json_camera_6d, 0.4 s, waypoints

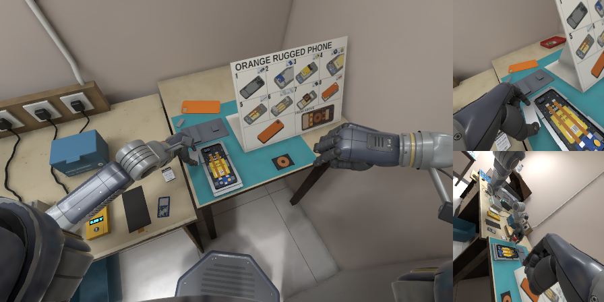R 204 24 443, -37 27 89, -88 -41 -24, 0, tips 21 44 80, 17 48 124, 6 43 74, -10 40 66, -22 39 60. L -106 13 650, 41 45 79, 15 82 -55, 25, tips 16 -18 124, 15 -74 125, 7 -44 67, -10 -42 59, -22 -41 53. Base. Head 6 56. Camera 604, 0 -56 -83
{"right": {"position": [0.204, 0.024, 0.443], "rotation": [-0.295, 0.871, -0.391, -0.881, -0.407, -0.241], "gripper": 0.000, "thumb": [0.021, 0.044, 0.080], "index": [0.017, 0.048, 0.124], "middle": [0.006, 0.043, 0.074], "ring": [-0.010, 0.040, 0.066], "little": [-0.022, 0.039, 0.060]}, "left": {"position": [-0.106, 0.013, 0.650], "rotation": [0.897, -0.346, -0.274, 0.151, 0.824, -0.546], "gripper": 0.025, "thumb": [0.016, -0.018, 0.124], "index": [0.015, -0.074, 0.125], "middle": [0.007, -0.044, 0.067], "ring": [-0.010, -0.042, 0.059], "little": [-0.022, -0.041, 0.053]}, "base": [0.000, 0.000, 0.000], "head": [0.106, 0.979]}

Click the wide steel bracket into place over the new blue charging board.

{"right": {"position": [0.205, 0.024, 0.443], "rotation": [-0.296, 0.871, -0.392, -0.881, -0.407, -0.242], "gripper": 0.000, "thumb": [0.021, 0.044, 0.081], "index": [0.017, 0.048, 0.124], "middle": [0.006, 0.043, 0.075], "ring": [-0.010, 0.040, 0.066], "little": [-0.022, 0.039, 0.060]}, "left": {"position": [-0.086, 0.025, 0.642], "rotation": [0.897, -0.116, -0.427, -0.151, 0.827, -0.542], "gripper": 0.010, "thumb": [0.015, -0.024, 0.123], "index": [0.016, -0.068, 0.125], "middle": [0.007, -0.044, 0.067], "ring": [-0.010, -0.042, 0.059], "little": [-0.022, -0.041, 0.053]}, "base": [0.000, 0.000, 0.000], "head": [0.103, 0.977]}
